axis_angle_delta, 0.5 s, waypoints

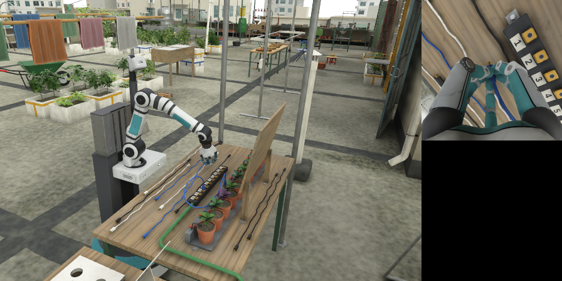R 519 169 62, 0 37 -93, 0 -93 -37, 7, tips 0 -8 138, 9 -3 144, 9 8 142, -11 10 142, -11 -4 144. Base. Camera 1239 -1427 983, -38 83 -40, 91 42 3

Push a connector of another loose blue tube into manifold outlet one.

position: 0.0 0.1 0.2; rotation: -0.30 0.95 0.10 0.2; gripper: 2.5; thumb: 0.0 1.3 -0.9; index: -4.2 1.4 -5.0; middle: -2.9 -3.0 -4.4; ring: 3.1 -2.8 -4.3; little: 4.2 1.6 -5.1
base: 0.0 0.0 0.0
